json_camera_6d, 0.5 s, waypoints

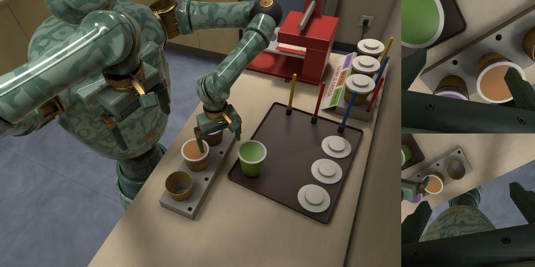R -116 -16 638, 10 63 77, -66 62 -42, 110. L 60 27 967, 12 70 70, -94 31 -14, 110. Base. Camera 936, -11 -63 -77
{"right": {"position": [-0.116, -0.016, 0.638], "rotation": [0.742, 0.466, -0.482, -0.662, 0.620, -0.420], "gripper": 0.110}, "left": {"position": [0.060, 0.027, 0.967], "rotation": [0.321, 0.643, -0.696, -0.939, 0.313, -0.145], "gripper": 0.110}, "base": [0.000, 0.000, 0.000]}

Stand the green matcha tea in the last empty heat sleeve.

{"right": {"position": [-0.116, -0.017, 0.638], "rotation": [0.742, 0.466, -0.482, -0.662, 0.620, -0.420], "gripper": 0.110}, "left": {"position": [0.159, 0.041, 0.962], "rotation": [0.389, 0.614, -0.687, -0.911, 0.368, -0.187], "gripper": 0.110}, "base": [0.000, 0.000, 0.000]}
